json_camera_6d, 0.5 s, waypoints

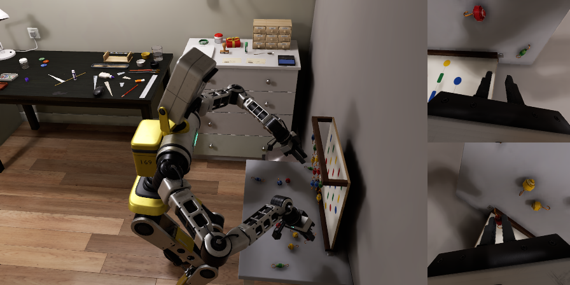R 353 348 1376, 58 64 50, -60 -9 80, 14. L 406 72 1688, 68 70 22, 38 -60 71, 30. Base. Camera 1205, -3 -80 -61
{"right": {"position": [0.353, 0.348, 1.376], "rotation": [-0.555, 0.762, -0.333, -0.596, -0.085, 0.798], "gripper": 0.014}, "left": {"position": [0.406, 0.072, 1.688], "rotation": [-0.626, 0.400, 0.670, 0.378, -0.596, 0.709], "gripper": 0.030}, "base": [0.000, 0.000, 0.000]}

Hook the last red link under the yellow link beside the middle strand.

{"right": {"position": [0.344, 0.297, 1.406], "rotation": [-0.245, 0.736, -0.631, -0.707, 0.309, 0.636], "gripper": 0.009}, "left": {"position": [0.458, 0.083, 1.760], "rotation": [-0.709, 0.221, 0.669, 0.481, -0.542, 0.689], "gripper": 0.030}, "base": [0.000, 0.000, 0.000]}
